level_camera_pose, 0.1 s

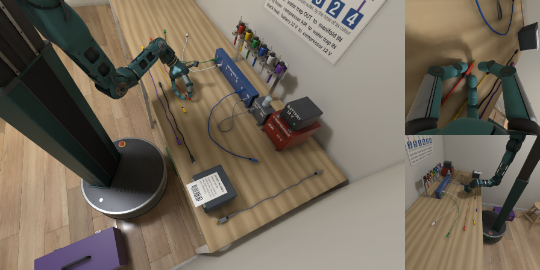R -14 651 645, 41 65 -65, -56 -38 -73, 24, tips 0 -20 152, 18 11 152, -17 10 152. Base. Camera 1432, 8 84 54, 100 -9 0
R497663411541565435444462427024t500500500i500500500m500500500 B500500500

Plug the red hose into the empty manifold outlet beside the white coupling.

R497664411541564435444462427000t500526485i470482478m532482476
